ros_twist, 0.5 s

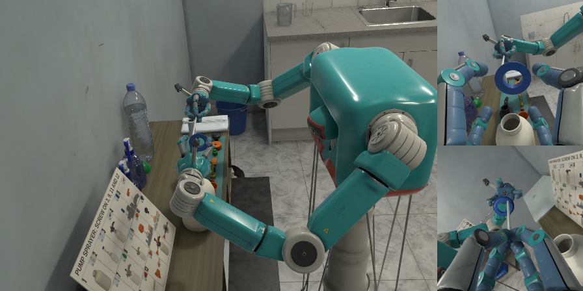R 498 -142 348, 9 100 0, -8 1 -100, 0, tips 0 -7 122, 7 0 122, 0 7 123, -7 0 122. L 498 74 357, -10 -100 0, -83 8 55, 74, tips 0 44 123, 43 0 123, 0 -43 123, -43 0 123. Base. Camera 431 1062 981, 0 -85 -53, -100 5 -8

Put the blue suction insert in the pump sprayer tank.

right_twist: {linear: {x: 0.000, y: 0.000, z: 0.000}, angular: {x: 0.00, y: 0.00, z: 0.00}}
right_gripper: {position: 0.000}
right_thumb: {thumb_x: 0.000, thumb_y: 0.000, thumb_z: 0.000}
right_index: {index_x: 0.000, index_y: 0.000, index_z: 0.000}
right_middle: {middle_x: 0.000, middle_y: 0.000, middle_z: 0.000}
right_ring: {ring_x: 0.000, ring_y: 0.000, ring_z: 0.000}
left_twist: {linear: {x: -0.012, y: -0.084, z: -0.007}, angular: {x: 0.04, y: -0.01, z: 0.02}}
left_gripper: {position: 0.048}
left_thumb: {thumb_x: 0.000, thumb_y: -0.029, thumb_z: 0.000}
left_index: {index_x: -0.028, index_y: 0.000, index_z: 0.000}
left_middle: {middle_x: 0.000, middle_y: 0.028, middle_z: 0.000}
left_ring: {ring_x: 0.028, ring_y: 0.000, ring_z: 0.000}
cmd_vel: {linear: {x: 0.000, y: 0.000}, angular: {z: 0.000}}
